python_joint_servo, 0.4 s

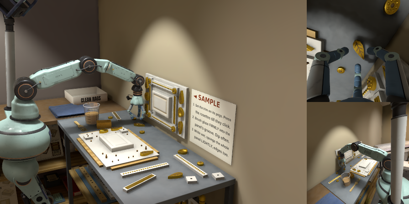R joints 3 62 50 0 64 7, 673 -42 65, -1 0 -100, 98 -17 -1, 51, tips 0 -34 147, 29 17 147, -29 17 147. Torso joints 316. Base. Camera -236 -1882 755, 47 84 -27, 87 -49 1
arm.servo_j([0.060, 1.090, 0.865, 0.002, 1.118, 0.115])
arm.gripper.move(0.051)
arm.move_thumb(0.000, -0.034, 0.147)
arm.move_index(0.029, 0.017, 0.147)
arm.move_middle(-0.029, 0.017, 0.147)
torso.move(0.316)
base.move(0.000, 0.000, 0.000)

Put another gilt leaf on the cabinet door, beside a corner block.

arm.servo_j([0.059, 1.105, 0.872, 0.002, 1.095, 0.175])
arm.move_thumb(0.000, -0.033, 0.147)
